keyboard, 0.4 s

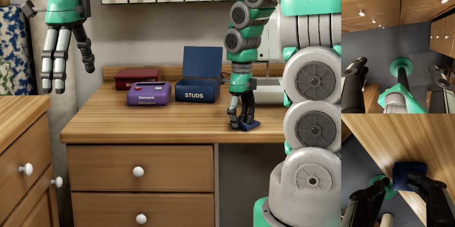R 184 508 1509, -3 100 -4, 59 5 81, 36, tips 0 -27 146, 12 27 147, -12 26 147. L -183 219 949, 0 100 0, 27 0 96, 126, tips 0 75 145, 12 -74 147, -12 -74 147. Camera 530, -1 30 95, 100 4 0

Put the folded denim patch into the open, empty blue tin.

R> d8 s18 i1 q24
